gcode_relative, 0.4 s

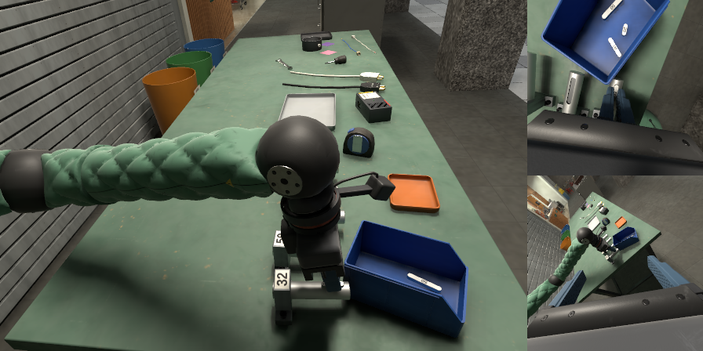R 493 -448 347, 75 45 -48, 26 -88 -41, 110. L 768 -196 62, 13 -16 -98, -78 -63 0, 7. Camera 512 -353 454, 56 60 -57, 68 -73 -9

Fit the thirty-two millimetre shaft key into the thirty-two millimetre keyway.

T1 G91 G1 X0.0 Y0.6 Z0.2
T2 G91 G1 X0.8 Y0.0 Z-3.7 A1.7 B1.6 C0.1 S0.0
